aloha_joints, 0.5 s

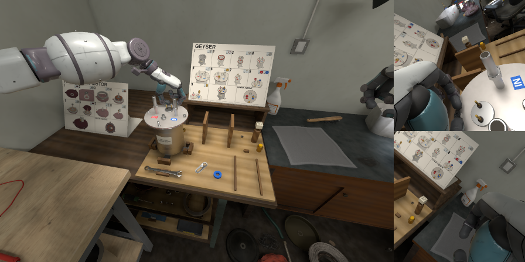R joints 143 80 -94 119 -94 73 -151, 637 -386 371, 0 1 -100, 98 19 0, 11, tips 24 36 133, 26 80 136, 9 54 93. L joints 128 51 -101 83 121 -59 -45, 818 247 226, 0 1 -100, -36 93 1, 6, tips 22 -38 133, 30 -74 135, 9 -56 87. Torso joints 419. Base. Head 11 40. Camera 226 16 581, 76 14 -64, 19 -98 0
[2.233, 0.889, -1.756, 1.451, 2.111, -1.031, -0.782, 0.05, 0.022, -0.038, 0.133, 0.030, -0.074, 0.135, 0.009, -0.056, 0.087, 2.499, 1.403, -1.639, 2.074, -1.639, 1.269, -2.627, 0.09, 0.024, 0.036, 0.133, 0.026, 0.080, 0.136, 0.009, 0.054, 0.093, 0.419, 0.000, 0.000, 0.000, 0.189, 0.694]

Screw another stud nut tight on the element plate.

[2.233, 0.888, -1.756, 1.450, 2.112, -1.031, -0.783, 0.00, 0.024, -0.047, 0.132, 0.028, -0.065, 0.134, 0.009, -0.056, 0.087, 2.499, 1.402, -1.640, 2.073, -1.639, 1.268, -2.628, 0.09, 0.024, 0.036, 0.133, 0.026, 0.080, 0.136, 0.009, 0.054, 0.092, 0.419, 0.000, 0.000, 0.000, 0.188, 0.694]
